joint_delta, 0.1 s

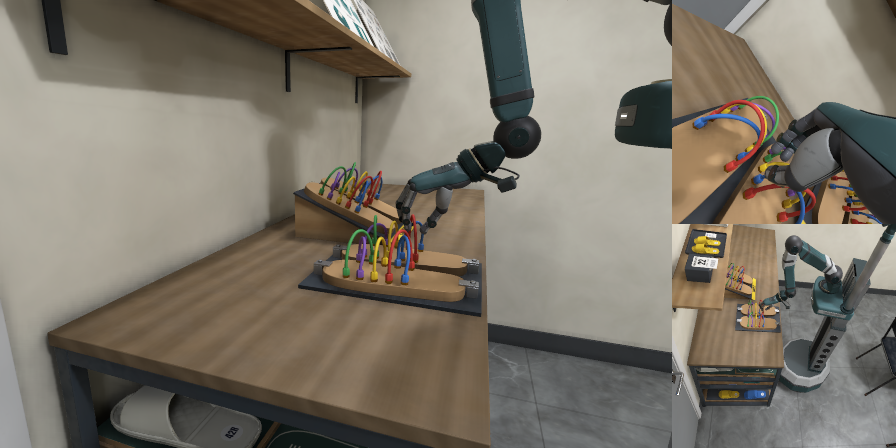R joints -11 53 141 -66 -15, 457 85 115, 30 -10 -95, 89 38 24, 16, tips 16 30 125, 24 61 126, 6 61 125. Torso joints 784. Base. Camera 219 822 307, 48 -84 -25, -87 -50 1

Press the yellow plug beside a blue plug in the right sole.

R510480441643561491t500505500i500494500m500495500 B500500500
